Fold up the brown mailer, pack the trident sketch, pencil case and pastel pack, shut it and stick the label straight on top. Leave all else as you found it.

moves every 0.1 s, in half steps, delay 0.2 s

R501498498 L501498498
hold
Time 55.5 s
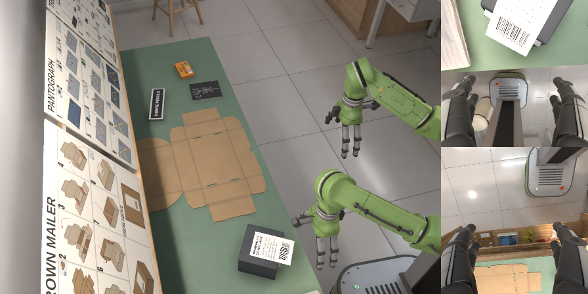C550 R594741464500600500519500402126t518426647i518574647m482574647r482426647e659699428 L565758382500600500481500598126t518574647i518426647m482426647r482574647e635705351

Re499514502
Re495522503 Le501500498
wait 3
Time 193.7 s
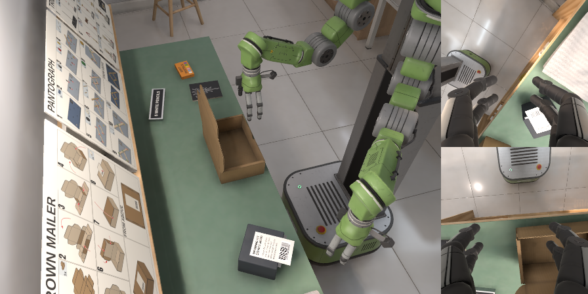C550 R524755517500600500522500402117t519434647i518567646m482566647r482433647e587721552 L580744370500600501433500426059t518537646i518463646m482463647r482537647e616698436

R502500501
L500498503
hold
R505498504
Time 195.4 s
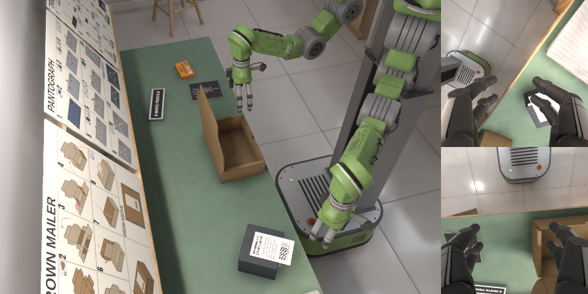C550 R510755533500600500522500402117t519434647i518567646m482566647r482433647e571721570 L566744386499600500433500426059t518537646i518463646m482463647r482537647e599698454

B529442498
B527446499
B524453499
B519462499
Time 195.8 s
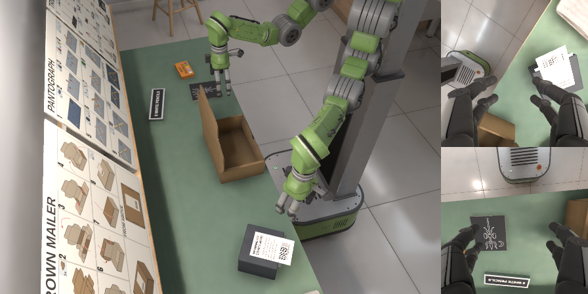C550 R490756556500600500521500402117t519434647i518567646m482566647r482433647e553721590 L544744408500600500432500426059t518537646i518463646m482463647r482537647e581698474

B513472499
B507484499
hold
hold
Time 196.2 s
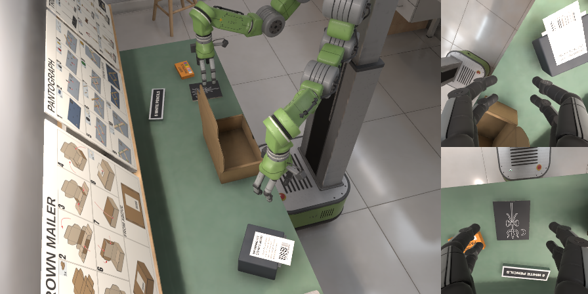C550 R481756567501600500521500402117t519434647i518567646m482566647r482433647e545721600 L535744419500600500432500426059t518537646i518463646m482463647r482537647e572698484

hold
hold
hold
hold
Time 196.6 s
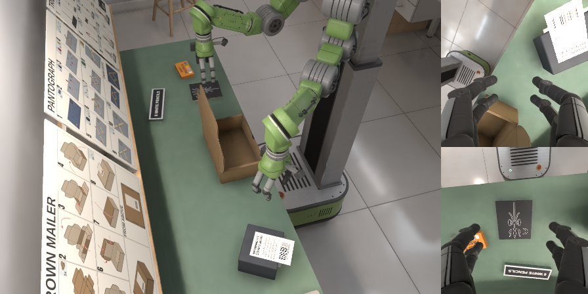C550 R482755566500600500521500402117t519434647i518567646m482566647r482433647e544721600 L536744418499600500432500426059t518537646i518463646m482463647r482537647e572698484

hold
hold
hold
hold
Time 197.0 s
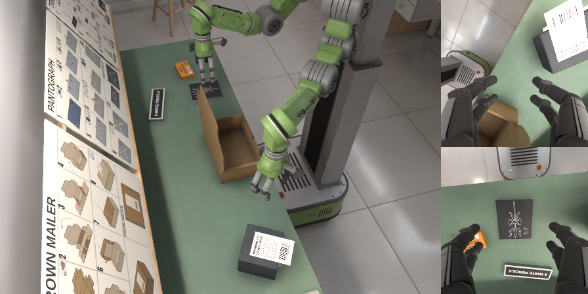C550 R481756566500600500521500402117t519434647i518567646m482566647r482433647e544721600 L535744418500600500432500426059t518537646i518463646m482463647r482537647e572698484

R500530503
R497564503e507530504
R497580503e512530508 Le498498499
R497576503
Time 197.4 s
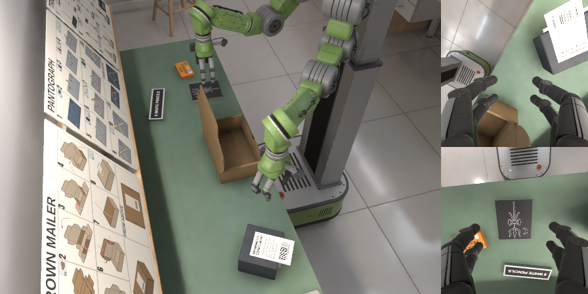C550 R481762566501600500521500402117t519434647i518567646m482566647r482433647e545724600 L535744418500600500432500426059t518537646i518463646m482463647r482537647e572698484

R500566503
R502554501
R503540503
R502528501
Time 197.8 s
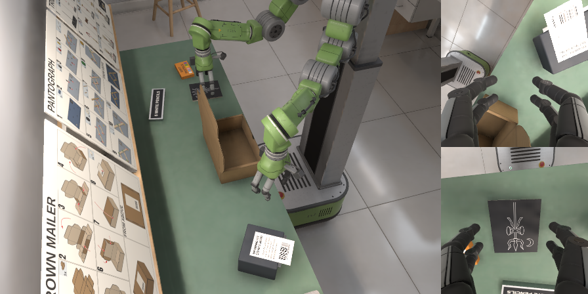C550 R480774566501600500521500402117t519434647i518567646m482566647r482433647e547729601 L535744418500600500432500426059t518537646i518463646m482463647r482537647e572698484

R500514503
hold
hold
hold
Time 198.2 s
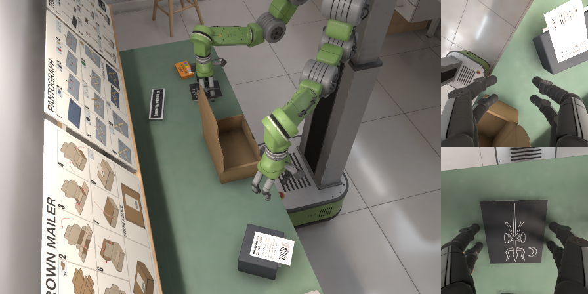C550 R480779566500600500521500402117t519434647i518567646m482567646r482433647e547730602 L535744418500600500432500426059t518537646i518463646m482463647r482537647e572698484

R503502503t500505500i500494500m500494500r500505500
hold
Ri500494500m500494500r500505500
R502504504t500503500i500494500m500494500r500506500
Ri500494500m500494500r500506500
Rt500503500i500493500m500493500r500506500
R503502503t500503500i500493501m500493501r500507501
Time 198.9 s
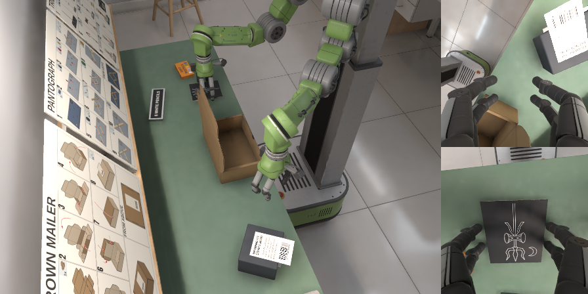C550 R480779566500600500521500402105t519438646i518560646m482560646r482439646e547730602 L535744418500600500432500426059t518537646i518463646m482463647r482537647e572698484

Rt500504500i500493501m500497501r500503501
Rt500504501i500491502m500491502r500510502
R502504504t500515502i500475501m500475501r500526502
Rt500525501i500461497m500460497r500541498
R502504504t500523500i500465497m500464497r500537498
Rt500516501i500474499m500474499r500528500
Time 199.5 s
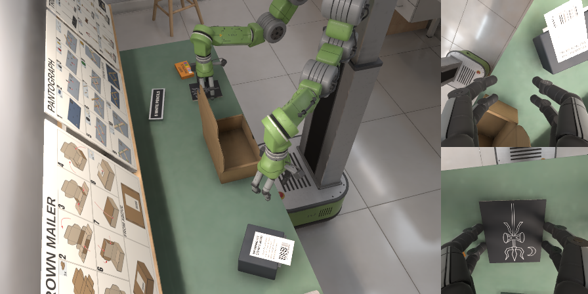C550 R480779566500600500521500402097t519442647i518554647m482555647r482443647e547730602 L535744418500600500432500426059t518537646i518463646m482463647r482537647e572698484

R505510504t500512499i500479498m500479498r500523498
R505508504i500478498m500477498r500525498
R505506504t500514499i500477497m500476497r500527497
Rt500515500i500475497m500475497r500529497
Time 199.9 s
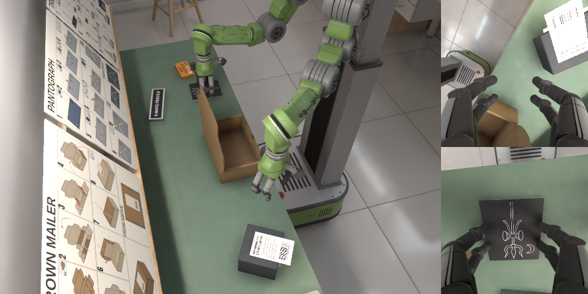C550 R480778566499600500521500402081t519449647i518546647m482547647r482448647e547730602 L535744418500600500432500426059t518537646i518463646m482463647r482537647e572698484

R505504504t500516500i500474497m500473497r500531497
Rt500517499i500472496m500471496r500532496
Rt500518499i500471495m500470495r500533496
Rt500519499i500469495m500468495r500535496
Rt500520498i500468494m500467494r500536495
Rt500521499i500466494m500465494r500538495
Rt500522498i500465493m500464493r500539494
Rt500523498i500463492m500463492r500541493
hold
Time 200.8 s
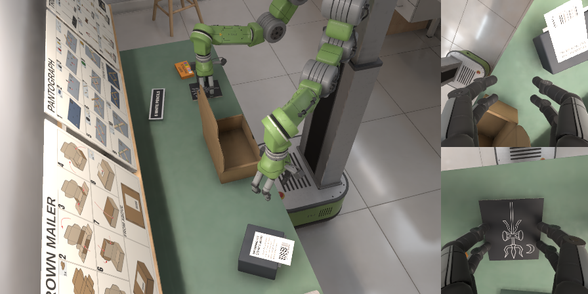C550 R480778566499600500521500402081t519449647i518547647m482547647r482448647e547730602 L535744418500600500432500426059t518537646i518463646m482463647r482537647e572698484

hold
R503498505
R505484504
R503444503
R504410495
R515404470500498500500
R528422442501494498500
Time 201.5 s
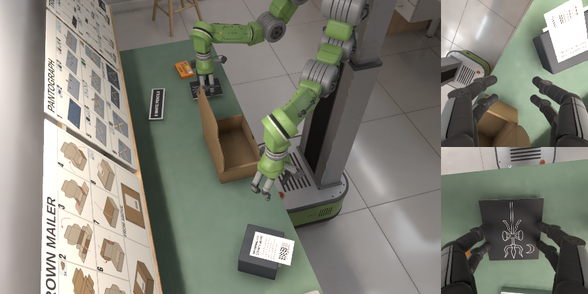C550 R480771566500600500521500402082t519449647i518547647m482547647r482448647e546727601 L535744418500600500432500426059t518537646i518463646m482463647r482537647e572698484

R540448419501494498500
R545468404500494500500
R549482400498494499500
R549484400498492499500
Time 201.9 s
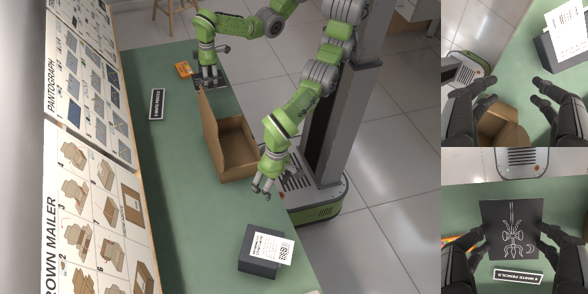C550 R488757551500600501524501403082t519449647i518547647m482547647r482448647e544721596 L535744418500600500432500426059t518537646i518463646m482463647r482537647e572698484

R546488400498494499500
R545490399498494499500
R540494395
R536498394497498500500
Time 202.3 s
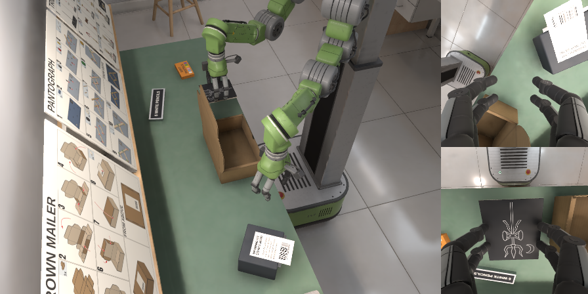C550 R496755532500600501528501404082t519449647i518547647m482547647r482448647e542719585 L535744418500600500432500426059t518537646i518463646m482463647r482537647e572698484

R531500393
R528502393
R528502393
R528502393
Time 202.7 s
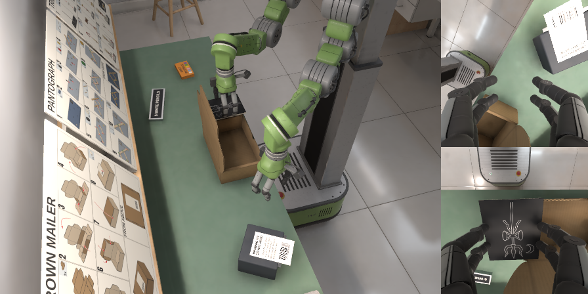C550 R503755510500600501530501404082t519449647i518547647m482547647r482448647e539717570 L535744418500600500432500426059t518537646i518463646m482463647r482537647e572698484

R528502393
R526502399
R516500435
R507498477
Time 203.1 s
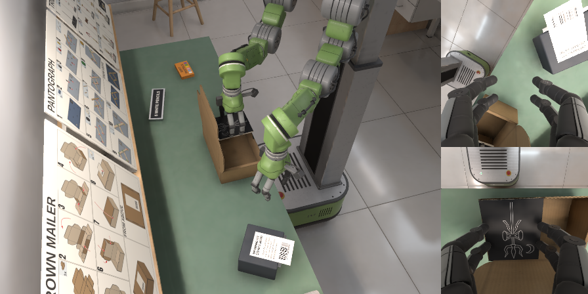C550 R509756485500600502530502405082t519449647i518547647m482547647r482447647e538710554 L535744418500600500432500426059t518537646i518463646m482463647r482537647e572698484

R502498501
hold
hold
hold
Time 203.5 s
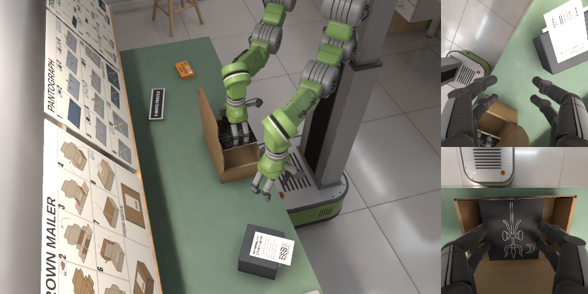C550 R510756482500600500530500404082t519449647i518547647m482547647r482447647e538709552 L535744418500600500432500426059t518537646i518463646m482463647r482537647e572698485

R499498502
R497498503
hold
hold
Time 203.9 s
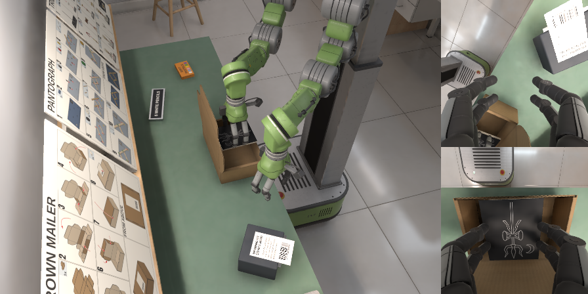C550 R509756482500600500530500404082t519449647i518547647m482547647r482447647e538709552 L535744418500600500432500426059t518537646i518463646m482463647r482537647e572698484

R502496504
hold
R499512502
R493538499
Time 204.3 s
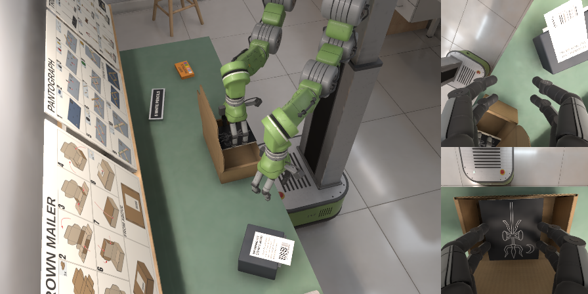C550 R509756482500600500530500404082t519449647i518547647m482547647r482447647e538709552 L535744418500600500432500426059t518537646i518463646m482463647r482537647e572698484

R490558499
R492566501
R497564503
R502560504
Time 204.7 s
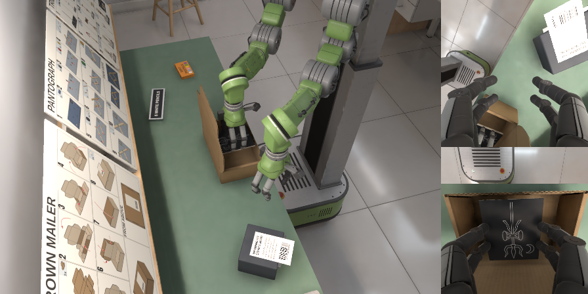C550 R508765482500600501530500405082t519449647i518547647m482547647r482447647e537710552 L535744418500600500432500426059t518537646i518463646m482463647r482537647e572698484

R503550503
R502534501
R502518501
R502508504
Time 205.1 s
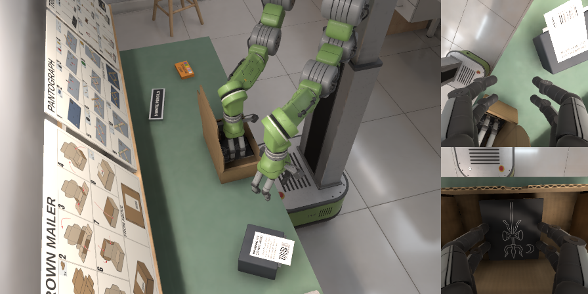C550 R507777481500600500530500404082t519449647i518547647m482547647r482447647e538710552 L535744418500600500432500426059t518537646i518463646m482463647r482537647e572698484

hold
hold
R500498503500500500500
hold
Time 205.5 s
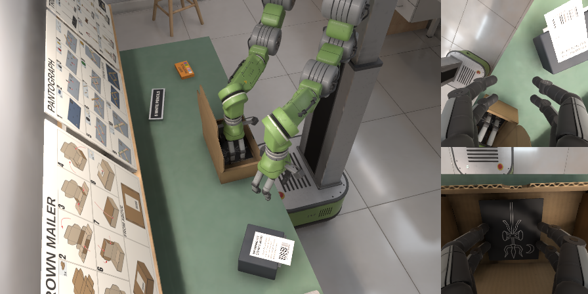C550 R507777481500600499530500404082t519449647i518547647m482547647r482447647e538711553 L535744418500600500432500426059t518537646i518463646m482463647r482537647e572698484

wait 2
Rt500521499i500468495m500468495r500536496
Rt500509500i500486499m500486499r500515500
R502500501t500499500i500501500m500501500r500499500
hold
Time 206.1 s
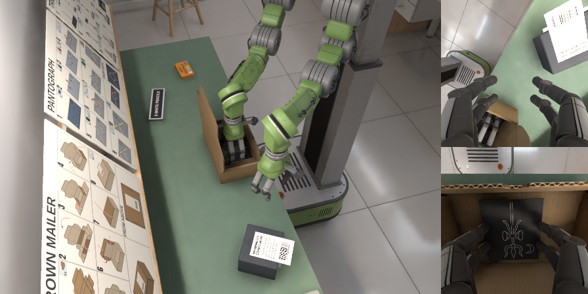C550 R507777481499600499530500404082t519449647i518547647m482547647r482447647e538711553 L535744418500600500432500426059t518537646i518463646m482463647r482537647e572698484

Rt500498500i500503500m500503500r500498500
Rt500497500i500504500m500504500r500497500
Rt500494500i500507500m500507500r500494500
R502500504t500492500i500511500m500510500r500491500
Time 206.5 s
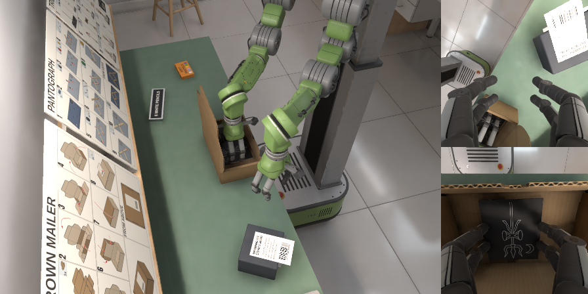C550 R507777481499600500530500404087t519447647i518549647m482550647r482445647e538711553 L535744418500600500432500426059t518537646i518463646m482463647r482537647e572698484

Rt500493499m500507499r500490499
Ri500504500
Rt500499499m500501500r500500499
Rt500502500r500504500
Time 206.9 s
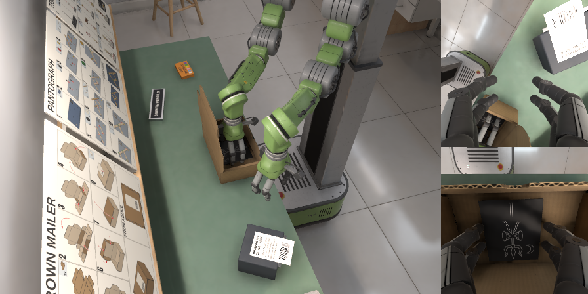C550 R507777481500600500530500404103t519439646i518558647m482558646r482436646e538711553 L535744418500600500432500426059t518537646i518463646m482463647r482537647e572698484

R502496501t500503500r500506500
R503472503501500498500
R505438507i500499499r500503500
R505414507
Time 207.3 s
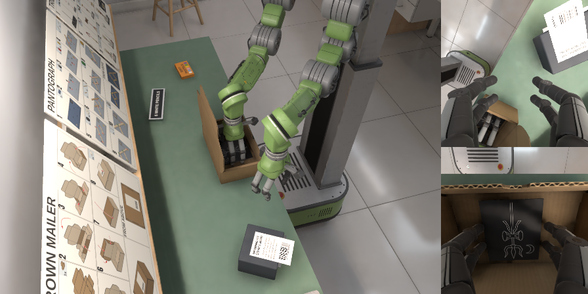C550 R507774481500600500530500404101t519442646i518558647m482558647r482441646e538711553 L535744418500600500432500426059t518537646i518463646m482463647r482537647e572698484

R505410507
R501420527
R494436556
R487460583
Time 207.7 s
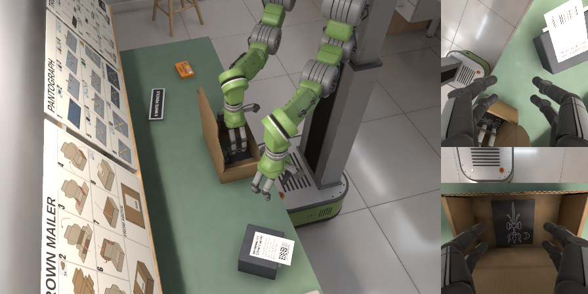C550 R508759483500600500530500404099t519442646i518557646m482558647r482442646e538710554 L535744418500600500432500426059t518537646i518463646m482463647r482537647e572698484

R481478599
R472490607501496498500
R463492605503488500500
R442494587503474500500
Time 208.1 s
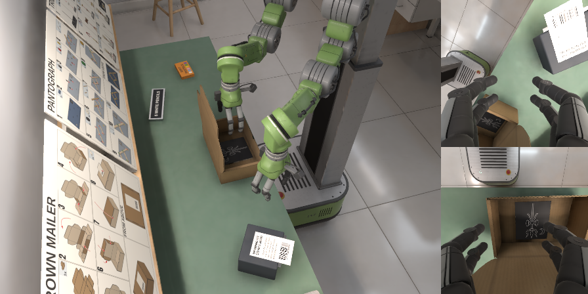C550 R504753502500600499530499405099t519442646i518557646m482558647r482442646e538717567 L535744418500600500432500426059t518537646i518463646m482463647r482537647e572698484

R422498567503460500500
R405502550503450500500
R398504542502444501500
R397502538502444501500
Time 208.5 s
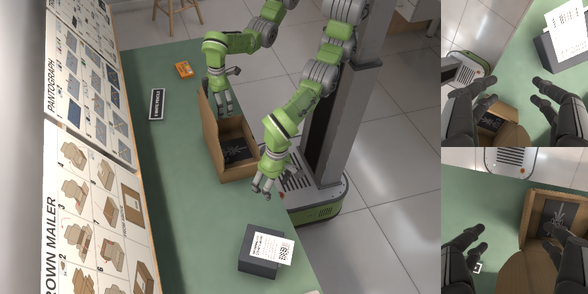C550 R486753517501600500558500418099t519442646i518557646m482558647r482442646e534716574 L535744418500600500432500426059t518537646i518463646m482463647r482537647e572698484

R398500539500444500500
R400500541499444502500
R398502542499444502500
R401506545500446503500
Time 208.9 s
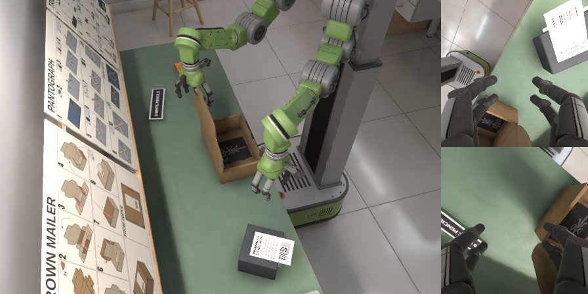C550 R468753524501600500582499443099t519442646i518557646m482558647r482442646e522711574 L535744418500600500432500426059t518537646i518463646m482463647r482537647e572698484

R403510549499448502500
R411518555497452503500
R414526561497454503500
R420532566500458503500
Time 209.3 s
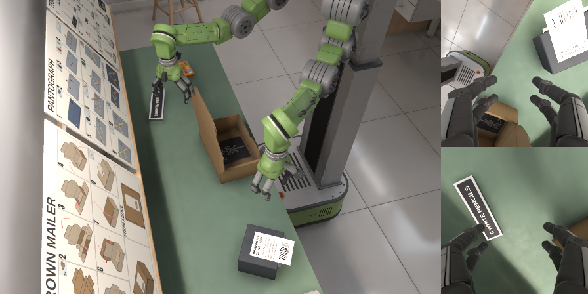C550 R446757535501600500598499481099t519442646i518557646m482558647r482442646e511705575 L535744418500600500432500426059t518537646i518463646m482463647r482537647e572698484

R423532568500460503500
R448522548497474503500
R478510523497488503500
hold
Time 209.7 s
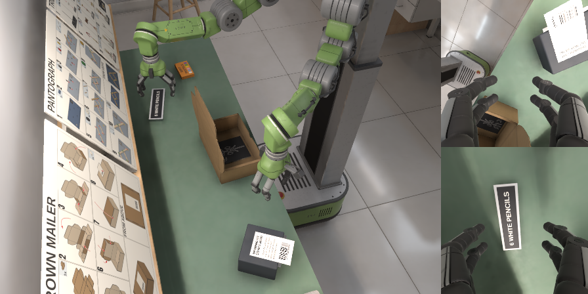C550 R432762545501600500600499504099t519442646i518557646m482558647r482442646e501700580 L535744418500600500432500426059t518537646i518463646m482463647r482537647e572698484

hold
hold
hold
R503500503
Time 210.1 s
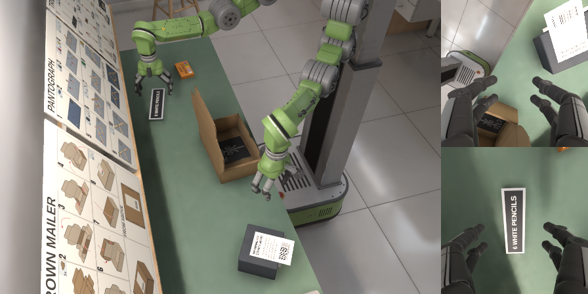C550 R432762545500600500600500505099t519442646i518557646m482558647r482442646e502700580 L535744418500600500432500426059t518537646i518463646m482463647r482537647e572698484

hold
hold
hold
Ri500501501
R503498503t500496501i500504501m500503500r500496501
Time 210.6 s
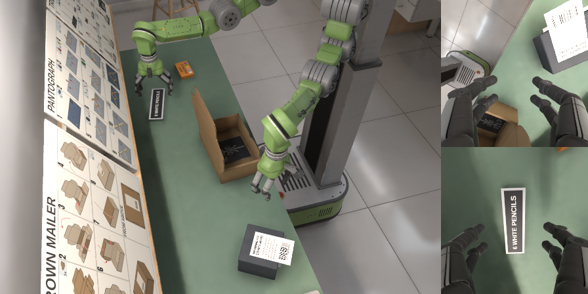C550 R432762545500600500600500505100t519442646i518558646m482558647r482442646e502701580 L535744418500600500432500426059t518537646i518463646m482463647r482537647e572698484

Rt500491501i500510501m500509500r500491501
Rt500490501i500513500m500513500r500487500
Rt500491500i500511499m500512499r500489499
Rt500493499
Rm500503500r500497500
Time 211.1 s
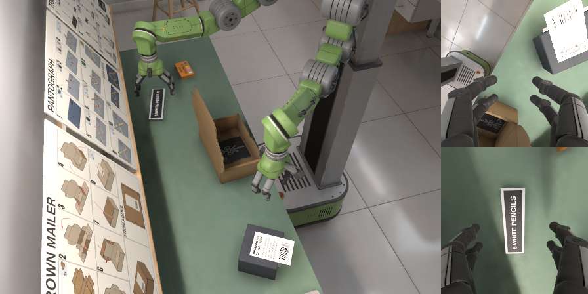C550 R432762545500600500600500505125t519431647i518572647m482571647r482429646e502701580 L535744418500600500432500426059t518537646i518463646m482463647r482537647e572698484

Ri500501500
hold
R502510501t500507500i500495500m500494500r500506500
R501538498t500513500i500489500m500489500r500512500
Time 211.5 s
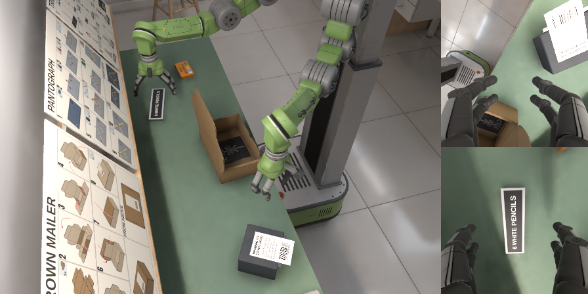C550 R432762545500600500600500505126t519426646i518574646m482575647r482425646e502701580 L535744418500600500432500426059t518537646i518463646m482463647r482537647e572698484

R501562496t500512500i500488500m500489500r500512500
R501566498t500508500i500489500m500489500r500512500
R502554501t500505500i500488500m500489500r500512500
R502538501t500504500i500488500m500489500r500512500
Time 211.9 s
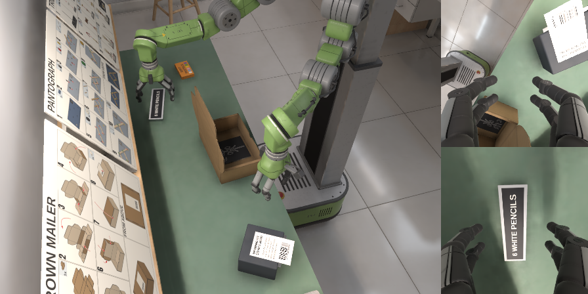C550 R432773545501600500600499505104t519440647i518560647m482561647r482440647e501701579 L535744418500600500432500426059t518537646i518463646m482463647r482537647e572698484

R502524501t500505500i500490500m500489500r500505500
Rt500506500i500495500m500496500r500505500
Rt500508500i500497500m500496500r500504500
Rt500503501i500490500m500491500r500510500
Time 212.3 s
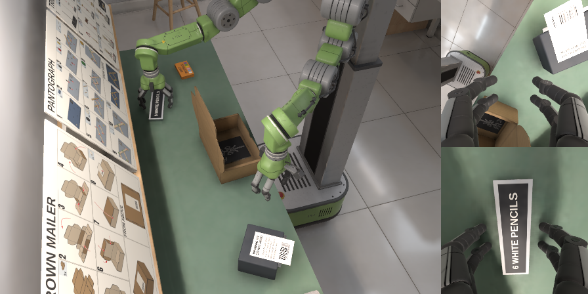C550 R432779544500600500600500505085t519447647i518548647m482549647r482450647e500701579 L535744418500600500432500426059t518537646i518463646m482463647r482537647e572698484

Rt500515499i500472496m500471496r500529496
Rt500529496i500457489m500456489r500544489
Rt500527495i500464489m500464489r500536489
Rt500510498i500480495m500480495r500523495
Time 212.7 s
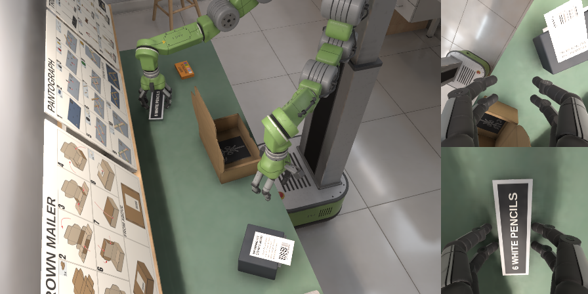C550 R432779544500600500600500505050t519463646i518529645m482531645r482466645e500701579 L535744418500600500432500426059t518537646i518463646m482463647r482537647e572698484

R503498503t500505499i500487497m500487497r500517497
hold
Ri500486497m500486497r500518496
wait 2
R503490503
R503476503
R503440503
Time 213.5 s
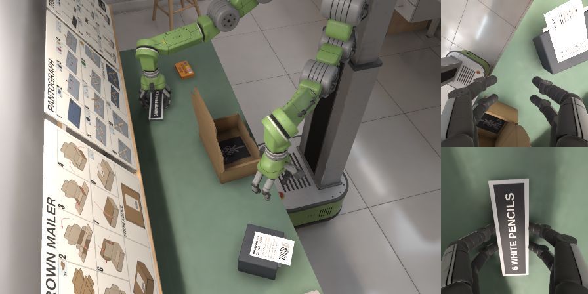C550 R432779544500600500600500505050t519463646i518530645m482531646r482465646e500701579 L535744418500600500432500426059t518537646i518463646m482463647r482537647e572698484

R509408502
R534400495500496500500
R561416487501492498500
R589446479501490498500
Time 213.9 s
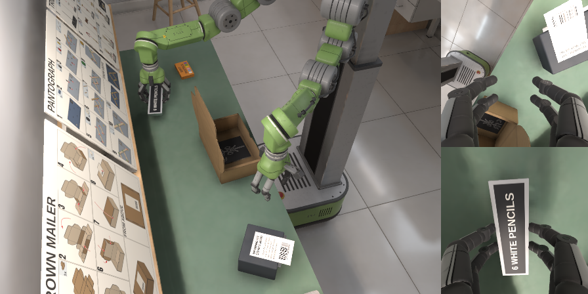C550 R435763544499600499600501506050t519463646i518529645m482531646r482465646e504703580 L535744418500600500432500426059t518537646i518463646m482463647r482537647e572698484

R606470475501490498500
R613488476503488497500
R611490474503488497500
R611492474500488497500
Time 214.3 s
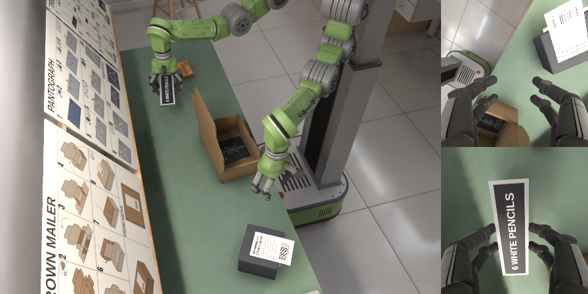C550 R452756540499600500599501512050t519463646i518530645m482531646r482465646e518710581 L535744418500600500432500426059t518537646i518463646m482463647r482537647e572698484

R613492473500488497500
R614492474500486497500
R613490473501486498500
R609492464501488498500
